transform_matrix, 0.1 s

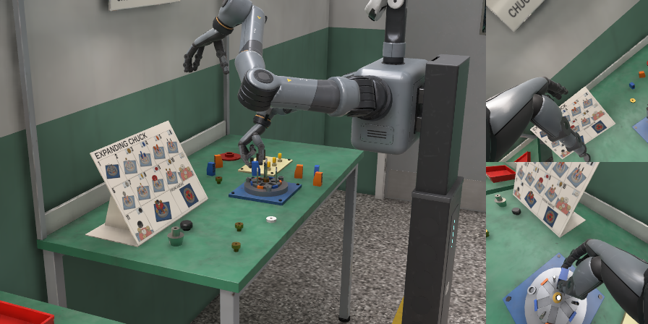R 521 -21 110, -40 23 -89, 85 44 -28, 10, tips 17 28 123, 25 64 125, 6 45 63, -14 43 56. L 578 184 466, 0 0 -100, -100 0 0, 96, tips 17 13 122, 29 -106 123, 6 -107 125, -18 -107 121. Base. Camera -458 1934 813, 44 -84 -31, -89 -46 0
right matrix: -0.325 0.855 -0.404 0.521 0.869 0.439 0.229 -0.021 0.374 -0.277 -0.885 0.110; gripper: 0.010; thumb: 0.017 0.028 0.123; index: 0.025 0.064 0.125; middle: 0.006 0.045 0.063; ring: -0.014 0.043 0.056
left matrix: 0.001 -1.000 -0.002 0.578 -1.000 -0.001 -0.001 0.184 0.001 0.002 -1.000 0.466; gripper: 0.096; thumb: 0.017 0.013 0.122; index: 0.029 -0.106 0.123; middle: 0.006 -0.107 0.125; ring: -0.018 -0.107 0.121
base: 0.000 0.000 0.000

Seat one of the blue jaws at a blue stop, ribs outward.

right matrix: -0.324 0.856 -0.402 0.521 0.870 0.437 0.229 -0.021 0.372 -0.276 -0.887 0.096; gripper: 0.000; thumb: 0.020 0.038 0.121; index: 0.024 0.053 0.122
left matrix: 0.001 -1.000 -0.001 0.578 -1.000 -0.001 0.000 0.184 0.000 0.001 -1.000 0.467
